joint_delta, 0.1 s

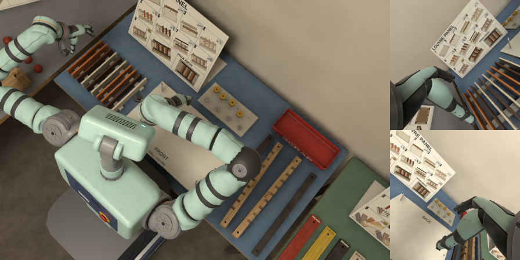R joints 141 47 -74 121 -119 118 -109, 346 3 1147, 0 0 -100, 99 -11 0, 75, tips 13 -4 104, 18 82 107, 3 83 105. L joints -38 78 77 127 124 -97 49, 329 455 1061, 0 0 -100, -100 0 0, 81, tips 13 10 103, 18 -89 104, 3 -90 105. Torso joints 191. Base. Camera 6 -306 2305, 27 18 -95, 67 -74 5

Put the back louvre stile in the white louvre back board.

R484558472566489527559480t500513500i500493499m500488500 L500500501501500499501500
